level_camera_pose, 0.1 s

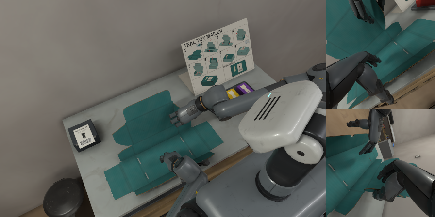R 17 905 631, -31 85 42, -84 -4 -54, 36, tips 17 18 124, 26 70 125, 6 70 125, -15 71 121. L -15 1004 446, -4 100 -6, 46 -3 -89, 96, tips 17 13 122, 29 -107 123, 6 -104 126, -18 -107 121. Base. Camera 1074, -5 79 61, 100 7 0
R504726408469585542416496446036t500500500i500500500m500500500r500500500 L496751361496600494546497411096t500500500i500500500m500500500r500500500 B500500500

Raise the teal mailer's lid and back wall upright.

R509724404470586542415496447033t500503500i500501500m500501500 L492746363496600495526496403096t500499500i500499500m500497499
